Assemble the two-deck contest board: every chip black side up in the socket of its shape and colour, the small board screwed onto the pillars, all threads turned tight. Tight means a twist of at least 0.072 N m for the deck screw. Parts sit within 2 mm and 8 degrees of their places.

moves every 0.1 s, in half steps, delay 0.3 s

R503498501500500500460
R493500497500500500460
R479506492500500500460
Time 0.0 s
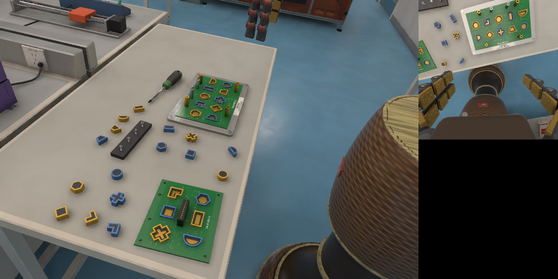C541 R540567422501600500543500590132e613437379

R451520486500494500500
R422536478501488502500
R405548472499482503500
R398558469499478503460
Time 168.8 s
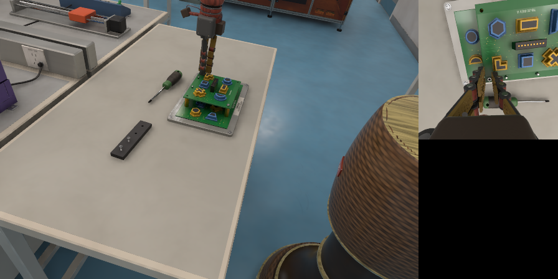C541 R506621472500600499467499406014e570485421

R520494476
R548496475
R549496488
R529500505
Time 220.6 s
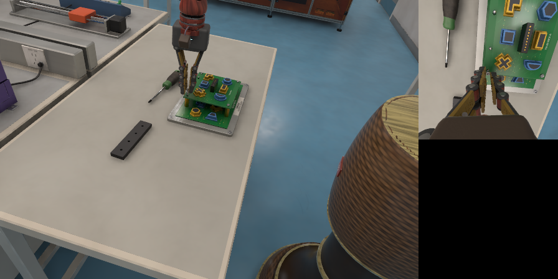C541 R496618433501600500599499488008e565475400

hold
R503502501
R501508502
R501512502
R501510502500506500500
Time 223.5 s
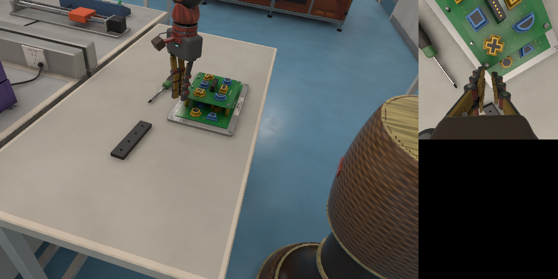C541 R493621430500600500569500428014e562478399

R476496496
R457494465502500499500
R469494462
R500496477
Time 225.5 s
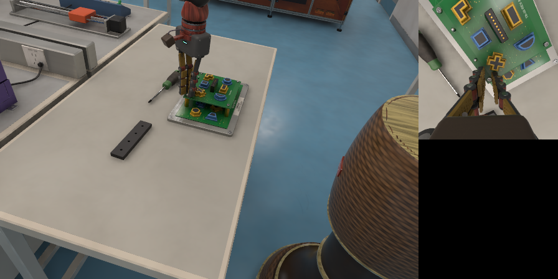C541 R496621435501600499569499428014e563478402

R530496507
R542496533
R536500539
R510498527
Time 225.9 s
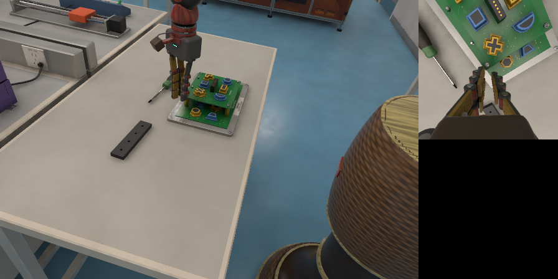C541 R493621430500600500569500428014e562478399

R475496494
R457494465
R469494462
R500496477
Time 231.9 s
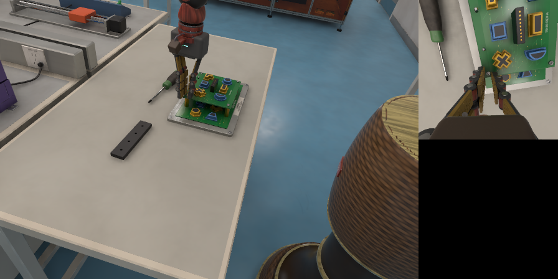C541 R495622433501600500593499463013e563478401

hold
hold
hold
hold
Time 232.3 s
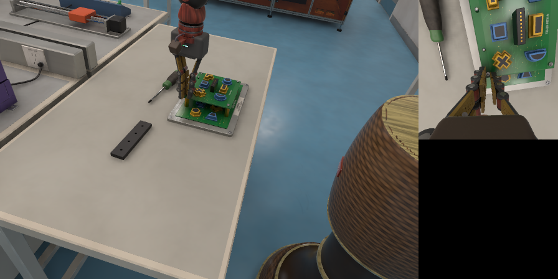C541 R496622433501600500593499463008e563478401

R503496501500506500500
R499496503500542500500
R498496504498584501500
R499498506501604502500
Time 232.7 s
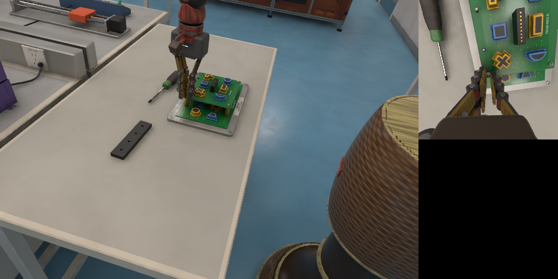C541 R496622433501600500593499463007e563478401

R499498506501600502500
R499498503501564502500
hold
R501498502500504500500
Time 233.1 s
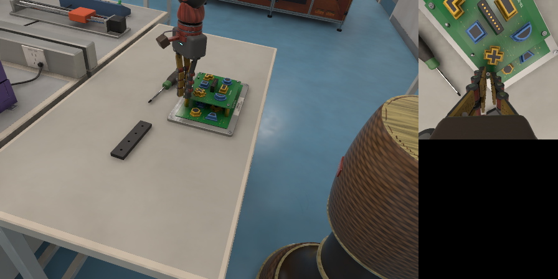C541 R495622434501600500550499413008e563479401

hold
hold
R503498501501500502510
R503498501501500502506
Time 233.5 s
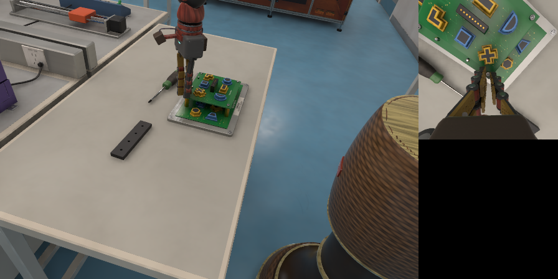C541 R495622434501600499540499408007e563479401

hold
hold
hold
hold
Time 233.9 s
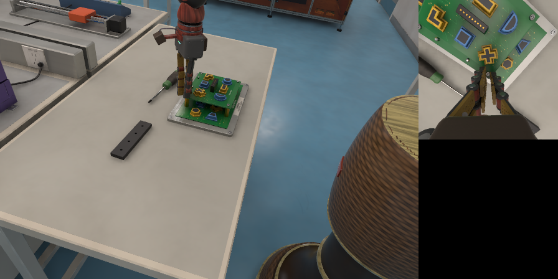C541 R495622434501600500540500408009e563479401

R502496499
R502488499
R503474501500500500540
R506444501500500500540
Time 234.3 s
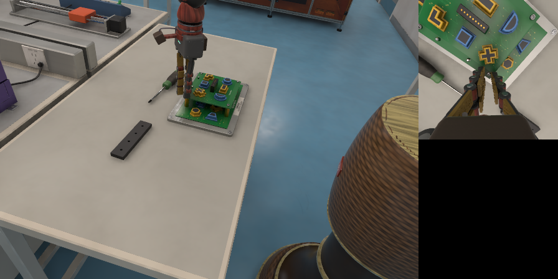C541 R495622434501600500540500408013e563479401

R509416504498500501540
R518392510498500501540
R533384519500500500540
R551394532499500498540
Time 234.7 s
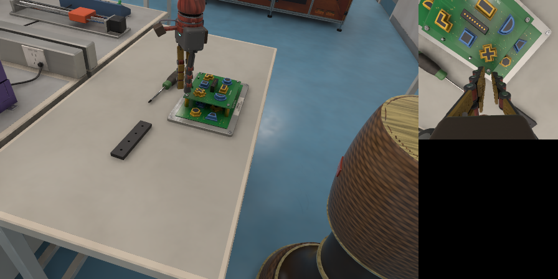C541 R495612434500600500540500408013e567472399

R562416539499500498540
R555456534499500498540
R538490523499500498538
R522508512
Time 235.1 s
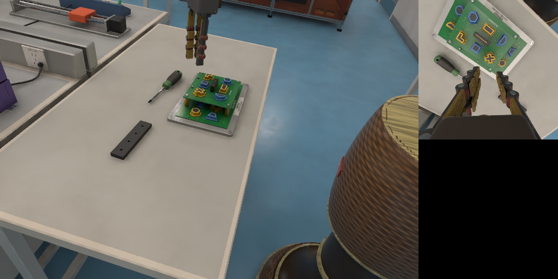C541 R502592439500600500540500408038e576462398

hold
hold
hold
hold
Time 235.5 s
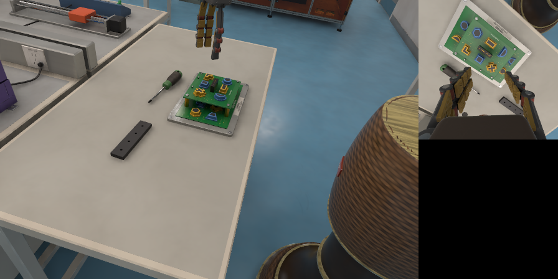C541 R509590443500600499540499408078e582459399

hold
hold
R503496498
R503496498
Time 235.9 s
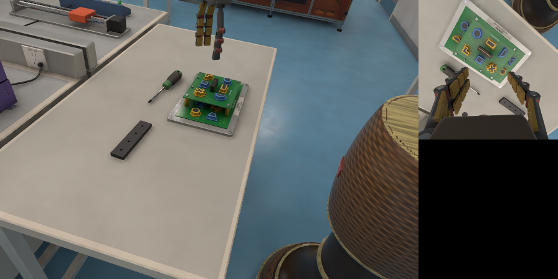C541 R509590443500600499540499408080e582458399

hold
hold
hold
hold
hold
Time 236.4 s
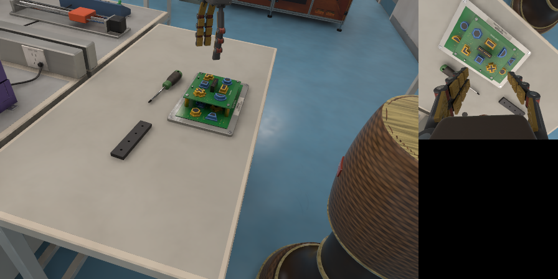C541 R509590443500600499540499408080e582458399

hold
hold
hold
hold
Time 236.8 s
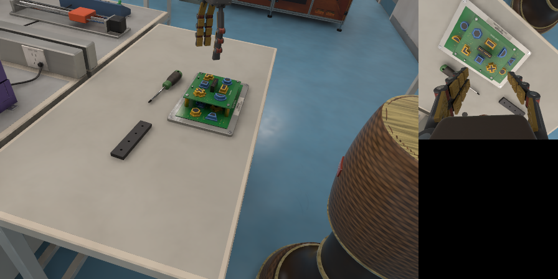C541 R509590443500600499540499408080e582458399

hold
hold
hold
hold
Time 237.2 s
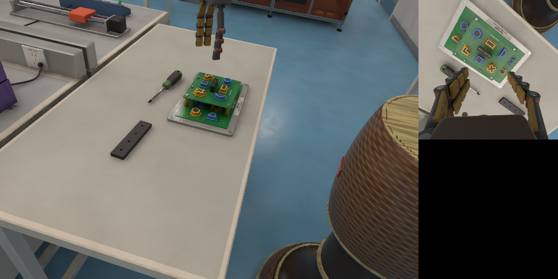C541 R509590443500600499540499408080e582458399

done
